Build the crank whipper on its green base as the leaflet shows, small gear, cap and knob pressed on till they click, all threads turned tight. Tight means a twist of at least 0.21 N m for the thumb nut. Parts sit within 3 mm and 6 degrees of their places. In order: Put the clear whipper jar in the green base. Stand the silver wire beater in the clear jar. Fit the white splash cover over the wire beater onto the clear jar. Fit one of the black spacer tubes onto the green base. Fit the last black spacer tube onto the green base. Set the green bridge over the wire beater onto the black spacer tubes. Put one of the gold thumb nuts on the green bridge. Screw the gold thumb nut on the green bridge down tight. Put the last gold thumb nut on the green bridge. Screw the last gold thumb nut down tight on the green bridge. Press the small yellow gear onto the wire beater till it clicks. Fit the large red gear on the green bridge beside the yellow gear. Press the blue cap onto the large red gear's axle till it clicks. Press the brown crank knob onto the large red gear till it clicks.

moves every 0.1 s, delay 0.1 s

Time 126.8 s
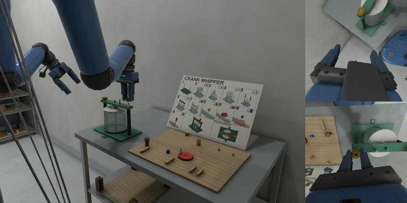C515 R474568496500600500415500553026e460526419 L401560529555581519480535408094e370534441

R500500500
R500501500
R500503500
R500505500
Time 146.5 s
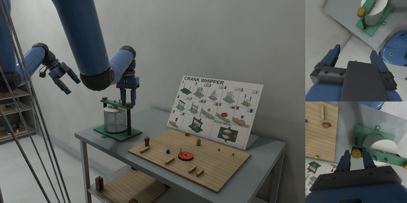C515 R474574496500600500401500515036e459527419 L401560529555581519480535408094e370534441

R500499500500442500500
R500500500500442500500
R500500500500441500500
R500500499500441500500
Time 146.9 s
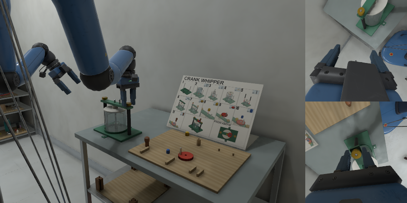C515 R474574496500600500426500432036e459527419 L401560529555581519480535408094e370534441

R500500499500442500500
R500500500500442500500
R500499500500441500500
R500499500500441500500
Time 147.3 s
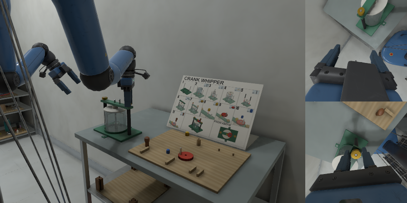C515 R474574496500600500507500400036e459527418 L401560529555581519480535408094e370534441

R500500500500441500500
R500500500500442500500
R500500500500446500500
R499500500500466500500
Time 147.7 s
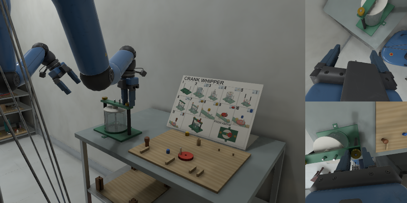C515 R474574496500600500582500442036e460527419 L401560529555581519480535408094e370534441

R499499500500488500500
R500499500
hold
R500500500500500500464
hold
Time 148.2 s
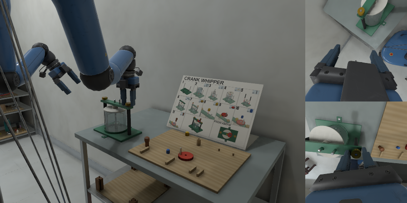C515 R474574496500600500592500460036e459527419 L401560529555581519480535408094e370534441

hold
hold
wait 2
R500500499500504500500
R500500499500525500500
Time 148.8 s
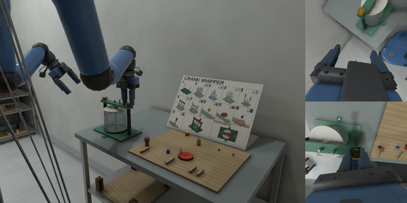C515 R474574496500600500592500460027e459527419 L401560529555581519480535408094e370534441

R500500499500548500500
R500500500500557500500
R500500500500558500500
R500500500500559500500
